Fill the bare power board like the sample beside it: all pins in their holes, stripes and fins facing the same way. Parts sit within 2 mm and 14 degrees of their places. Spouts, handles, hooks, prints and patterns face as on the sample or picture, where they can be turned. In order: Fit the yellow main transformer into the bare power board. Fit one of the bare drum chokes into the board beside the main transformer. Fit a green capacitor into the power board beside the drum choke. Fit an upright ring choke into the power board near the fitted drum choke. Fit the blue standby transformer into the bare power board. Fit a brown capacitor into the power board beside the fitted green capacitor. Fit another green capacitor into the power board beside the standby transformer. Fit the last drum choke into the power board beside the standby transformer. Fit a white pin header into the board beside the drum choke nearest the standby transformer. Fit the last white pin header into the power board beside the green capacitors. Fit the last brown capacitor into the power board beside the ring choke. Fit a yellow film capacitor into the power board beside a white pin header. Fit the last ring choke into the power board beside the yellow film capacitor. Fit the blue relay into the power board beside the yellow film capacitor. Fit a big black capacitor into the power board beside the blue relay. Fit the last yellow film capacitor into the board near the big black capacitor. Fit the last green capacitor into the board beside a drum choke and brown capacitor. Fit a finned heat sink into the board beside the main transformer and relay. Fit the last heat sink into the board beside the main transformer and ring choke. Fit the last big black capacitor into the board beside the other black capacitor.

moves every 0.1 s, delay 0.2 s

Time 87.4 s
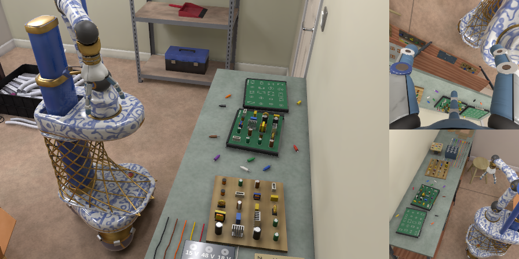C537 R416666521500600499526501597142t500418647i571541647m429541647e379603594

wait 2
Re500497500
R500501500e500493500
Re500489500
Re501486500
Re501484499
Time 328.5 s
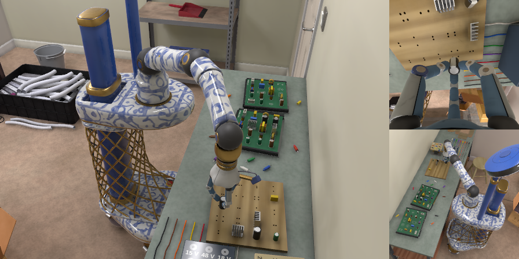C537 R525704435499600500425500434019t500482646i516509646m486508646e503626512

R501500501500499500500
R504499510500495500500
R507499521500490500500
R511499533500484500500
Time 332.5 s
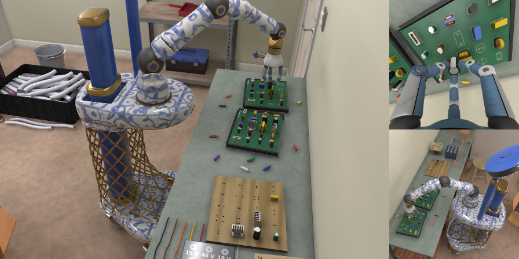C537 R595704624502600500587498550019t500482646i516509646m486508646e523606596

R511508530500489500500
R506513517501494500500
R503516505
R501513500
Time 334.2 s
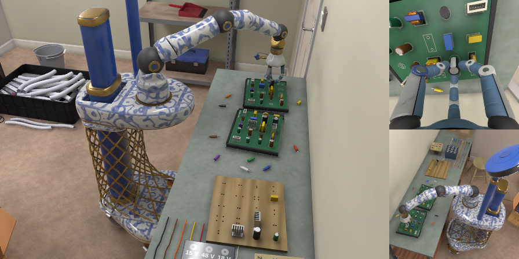C537 R601713640501600499574500567019t500482646i516509646m486508646e530625606

R500505500
R500505500
R500505500
R500503500
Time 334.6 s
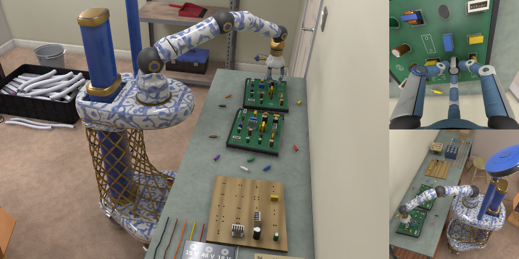C537 R601715640501600499574500567019t500482646i516509646m486508646e531626606

R500500500
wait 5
Ri492495497m508494496
Rt500503498i496498498m504497498
Rt500499500i500500499m500501500
Rt500499500i501500500m499501500
Rt500499500i501501500m499501500
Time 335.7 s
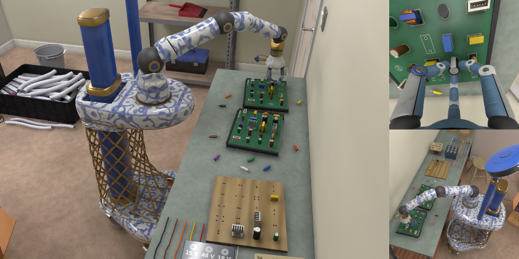C537 R601716640501600499574500567019t500482646i516509646m486508646e531627607

Rt500498500i502501500m498501500
Rt500498500
Rm498501500
Rt500499500m497502500
Rt500499500i501501501
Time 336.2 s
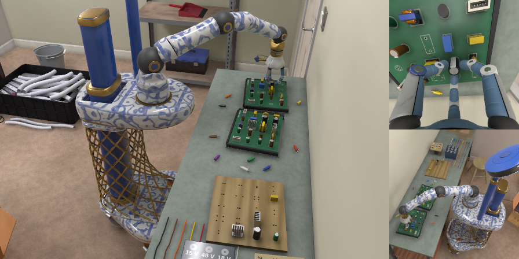C537 R601716640501600499574500567025t500479646i518510646m483510647e531627607

hold
hold
R500495500
R499491499
R499485497
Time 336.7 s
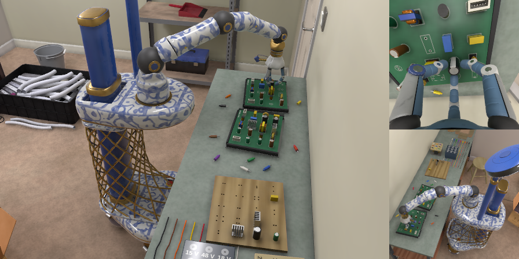C537 R601716640501600499574500567029t500478646i520511647m480511647e531627607

R499482492t500502500i497499500m502499500
R497483479i497498499m503498499
R495486464500499501500t500505498i493496497m507496497
R493490451500498501500t500499500i499500500m501500500
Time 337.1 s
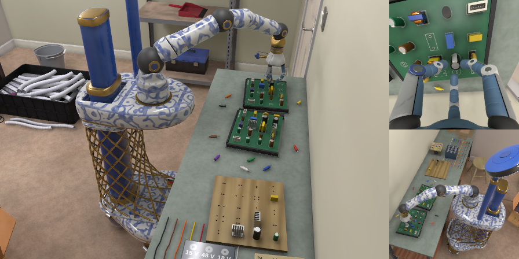C537 R600710639501600499574500567028t500478646i519511647m481511647e530623605

R492494445t500502499i497498499m503498499
R492496443499499500500t500499501i502501501m498501501
R492497442499499500500i499499500m501499500
R492498443500498501500t500503499i495497498m505497498
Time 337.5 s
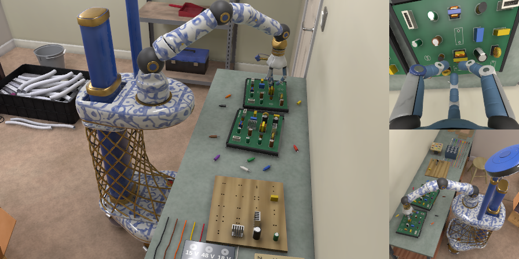C537 R598706621501600500573500568021t500480645i515509646m484509645e527611595

R492499443t500501501i501501501m499501501
R492500443500499501500t500501500i499500500m501500500
R491499444500499500500t500499501i504502502m496502502
R492499443500498500500
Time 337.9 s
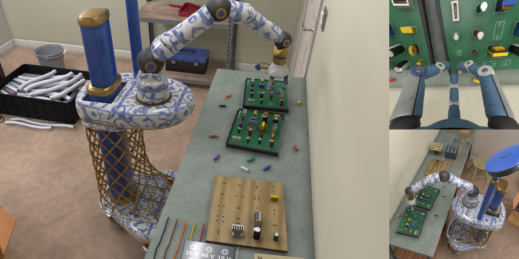C537 R595705597501600500571500570016t500482646i513507645m487508645e524604582

R492499443
R493499444499499501500i501501500
R492499444499499501500
R492500443500498500500
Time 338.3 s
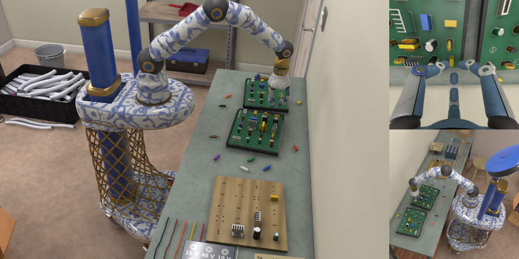C537 R591705573501600500570500571022t500481646i516509647m483510647e521600570

R492500443
R492499443500499500500
R492499444499498500500
R492500444
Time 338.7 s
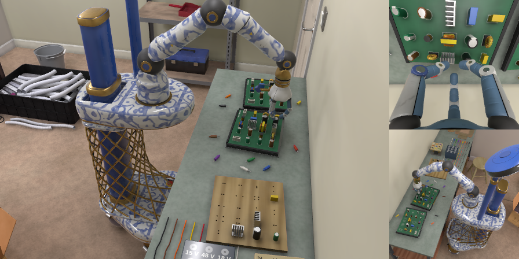C537 R588705552500600500569500573022t500481647i517510646m483510647e518600559

R492500444500499500500
R492500444500499501500
R492499443500498500500
R492500443
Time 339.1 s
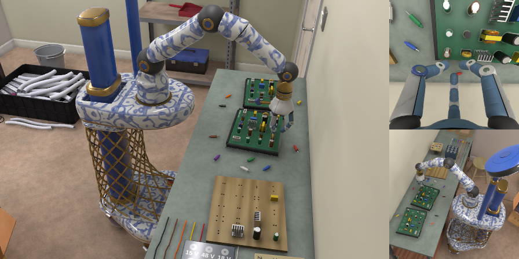C537 R584705525500600500567500574022t500481647i517510646m483510647e517603548

R492500443500499500500
R492502444
R492503445499498500500
R493505449
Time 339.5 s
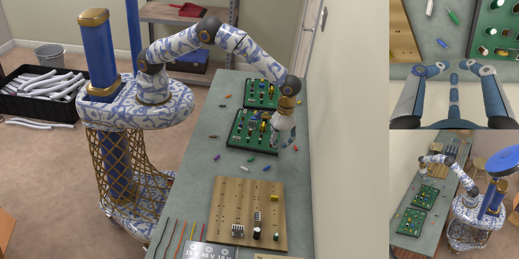C537 R581705504500600500566500576022t500481647i517510646m483510647e515609536

R494507455
R496510467500499500500
R497511479500498500500
R499508491
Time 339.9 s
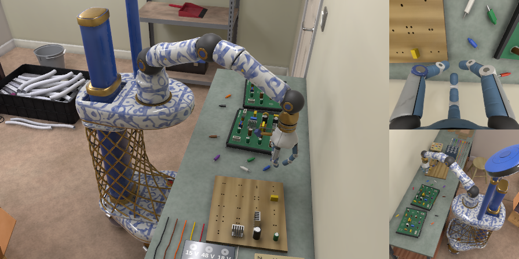C537 R578707480500600500564500577022t500481647i517510646m483510647e515620526

R500503498
hold
hold
B500499500
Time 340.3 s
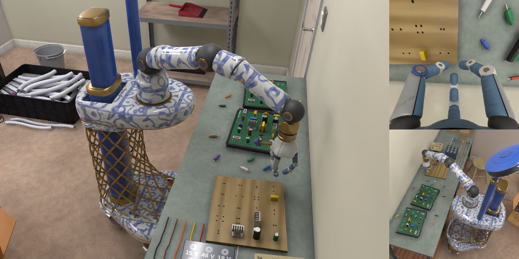C537 R577710474499600500563500578022t500481647i517510646m483510647e515626523

B500492500
B500480500
B500467500
B500461500
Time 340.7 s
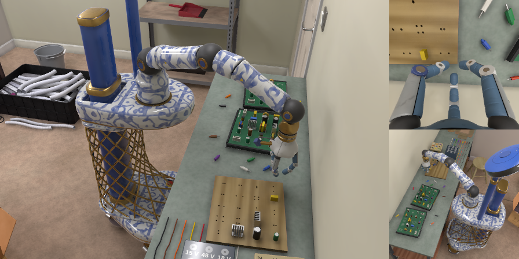C537 R577710474500600500563501578022t500481647i517510646m483510647e515626522

R500500499 B499461500
B499470500
B500483500
hold
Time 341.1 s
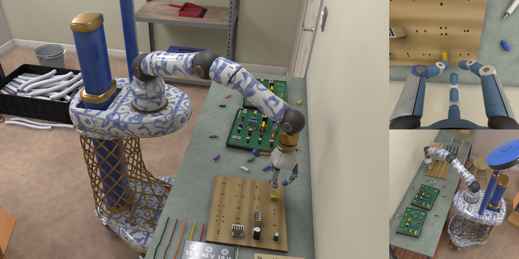C537 R573710459500600500563500578022t500481647i517510646m483510647e512626507

hold
hold
hold
hold
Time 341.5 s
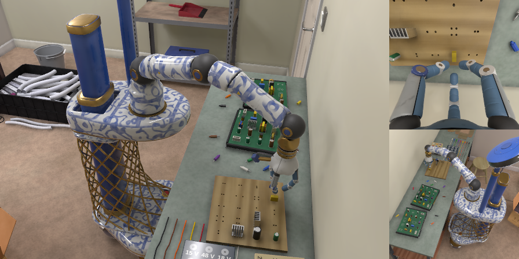C537 R573710455500600500563500578022t500481647i517510646m483510647e511626503

hold
R500502500
R500504499
R500505499
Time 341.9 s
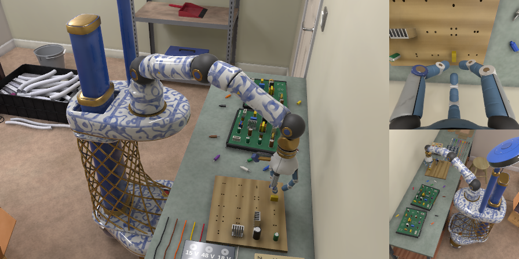C537 R573710455500600500563500578022t500481647i517510646m483510647e511626503

R500505500
R500503500
hold
R500500500
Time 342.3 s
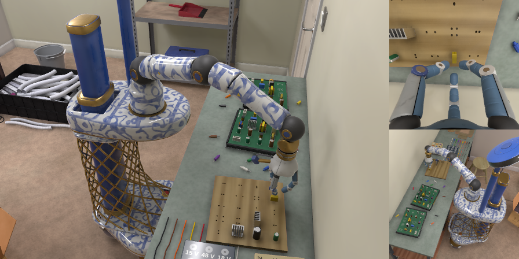C537 R573712455500600500563500578022t500481647i517510646m483510647e511627503

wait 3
R500504500
R500508501500501499500
R500511501
R500511500
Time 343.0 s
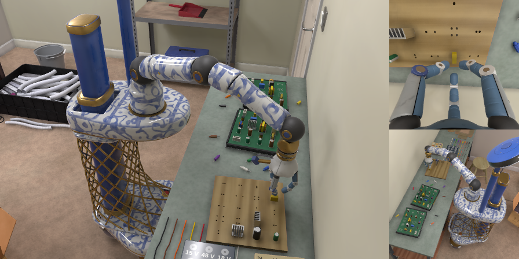C537 R573713455500600500563500578022t500481647i517510646m483510647e511628503

R500512500
R500512500
R500511500
R500510500
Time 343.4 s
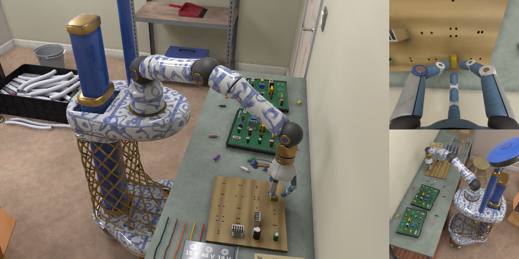C537 R573718455500600500563500577022t500481647i517510646m483510647e512629502

R500507500
R500504500
hold
hold
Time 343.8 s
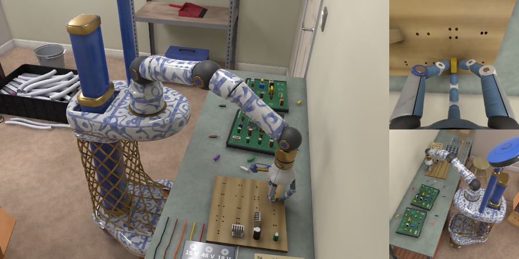C537 R573722455500600500563500577022t500481647i517510646m483510647e512631502

R500500500t500503500i498499500m503499500
Rt500505500i496498500m504498500
Rt500505500i496498500m505497500
Rt500505500i496497500m505497500
Rt500505500i496497500m505497500
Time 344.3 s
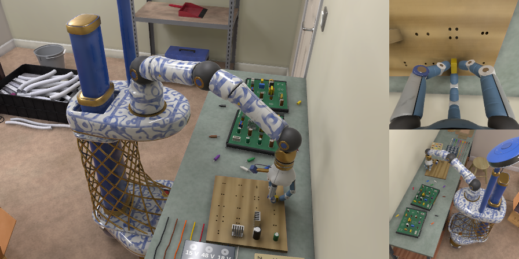C537 R573723455500600500563500577018t500484647i515509647m485509647e512632502

Rt500501499i499499499m502499499
Rt500504497i494497496m506497496
Rt500507496i490494494m509494494
hold
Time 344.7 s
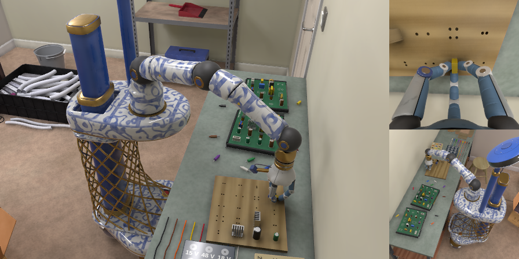C537 R573722455500600500563500577012t500487647i513508647m488507648e512632502

hold
R500497500t500507497
R500494500
R500490500m509496496
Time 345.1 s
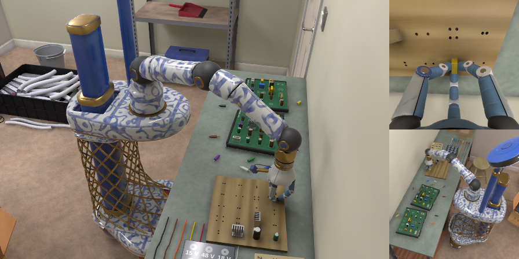C537 R573723455500600500563500577010t500487646i512507646m489506646e512632502

R500487500
R500481500
R500477500
R500475500
